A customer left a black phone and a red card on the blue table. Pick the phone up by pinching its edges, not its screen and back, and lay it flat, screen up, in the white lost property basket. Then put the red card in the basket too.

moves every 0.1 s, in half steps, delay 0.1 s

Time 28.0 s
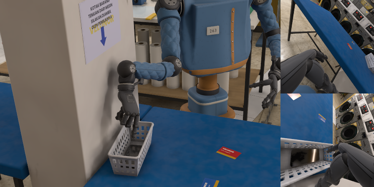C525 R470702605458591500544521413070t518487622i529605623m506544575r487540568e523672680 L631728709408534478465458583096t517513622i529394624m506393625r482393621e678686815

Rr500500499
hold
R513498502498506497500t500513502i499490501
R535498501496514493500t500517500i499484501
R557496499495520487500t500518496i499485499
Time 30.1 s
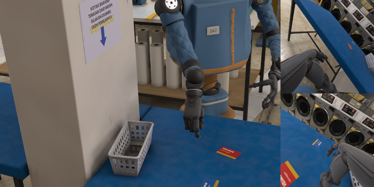C525 R544713602514599491456498410037t517510614i527583616m506544575r487540566e549687703 L631728709408534478465458583096t517513622i529394624m506393625r482393621e678686815

R581532500492530479500e496506509
R578530499493530481500e499502503
R573528499493530483500e503498498
R569526499493526483500e503494494
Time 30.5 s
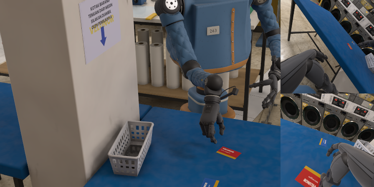C525 R563720601524595481436501423037t517510614i527583616m506544575r487540566e549689706 L631728709408534478465458583096t517513622i529394624m506393625r482393621e678686815

R562522499493524483500e503492489
R542516501496518489500e501494490
R517506502499508494500
hold
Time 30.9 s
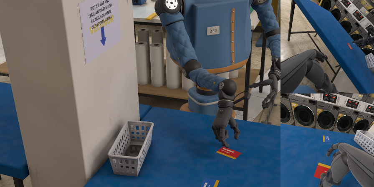C525 R574725601529592473425504434037t517510614i527583616m506544575r487540566e549688704 L631728709408534478465458583096t517513622i529394624m506393625r482393621e678686815

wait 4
R498498501
hold
hold
R498520501500502500500e488500495
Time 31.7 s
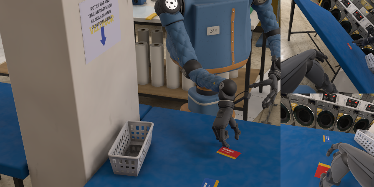C525 R574725601530591473425505434037t517510614i527583616m506544575r487540566e549688704 L631728709408534478465458583096t517513622i529394624m506393625r482393621e678686815

R499540503500504500500e478500490
R499544503e475500489
R499536503e479500487
R498530501e482498489
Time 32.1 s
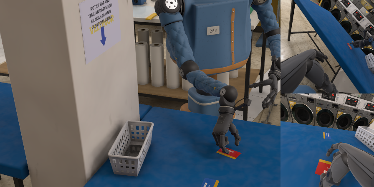C525 R574733601529591472424505435037t517510614i527583616m506544575r487540566e546688702 L631728709408534478465458583096t517513622i529394624m506393625r482393621e678686815

R498522501e488498491
R498514501e491498492
R499512503e491496492
R499514503t500500501e491496492
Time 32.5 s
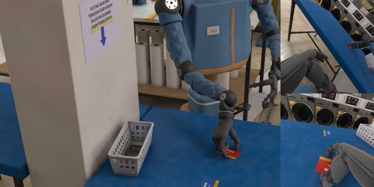C525 R574737601530591472424505435037t517510614i527583615m506544575r487540566e543688700 L631728709408534478465458583096t517513622i529394624m506393625r482393621e678686815

R498518501e493498492
R499520503e497498495
Ri500500501
R498520504t500499502
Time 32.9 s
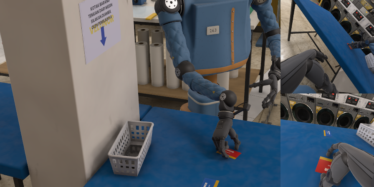C525 R575737601531591472424505435037t517510613i527583615m506544575r487540566e541687699 L631728709408534478465458583096t517513622i529394624m506393625r482393621e678686815

hold
Rt500503497i500497497
Rt501506495i500495494
hold
Rt499506497i499494497
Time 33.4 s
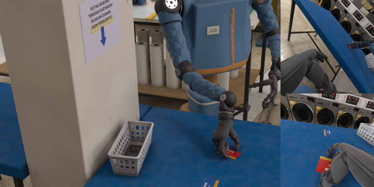C525 R575738600531591472424505435032t518513610i527580611m506544575r487540566e540687699 L631728709408534478465458583096t517513622i529394624m506393625r482393621e678686815

Rt499505498i500495499
R496508505t498505499
Rt499502499i500498499m500500499
Rt499505499i500496499m500500497r500500497
hold
Rm500500497r500500497
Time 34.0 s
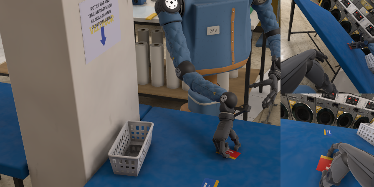C525 R575739600530591472424505435029t519516608i527578609m506544574r487540566e541687699 L631728709408534478465458583096t517513622i529394624m506393625r482393621e678686815

Rm500500497r500500497
hold
Rm500500497r500500497
R494504506
R494498506m500500497r500501498
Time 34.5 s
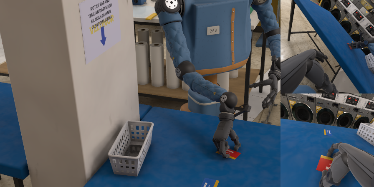C525 R575739600530591472424505435029t518516608i527578609m506544569r487540561e541687699 L631728709408534478465458583096t517513622i529394624m506393625r482393621e678686815

R496490505e491500496
R497482502m500500497r500501498e487498494
R498474501r500501498e486498492
R499466503t501504500e484496488
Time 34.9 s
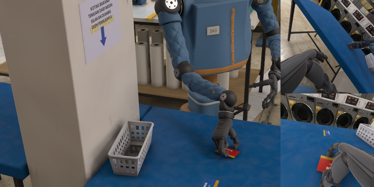C525 R574737601530591472424505435029t517516608i527579609m506544566r487541559e539687699 L631728709408534478465458583096t517513622i529394624m506393625r482393621e678686815

R498458501e480494486
R498450501e478490482
R498444501e476488479
R498442501e477486476
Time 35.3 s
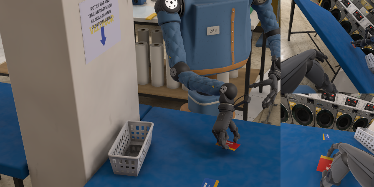C525 R574727601530591472424505435029t517516608i527578609m506544565r487542558e534686696 L631728709408534478465458583096t517513622i529394624m506393625r482393621e678686815

R499448503e480486477
R499466503e488490484
Re496494493
hold
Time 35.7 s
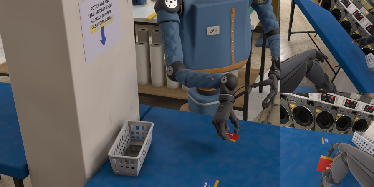C525 R574719601530591472424505435029t517516608i527578609m506544565r487542558e530684692 L631728709408534478465458583096t517513622i529394624m506393625r482393621e678686815

hold
hold
R497496499t502504499i499495499m500501500
R493490495
R484484488501496502500e502498496
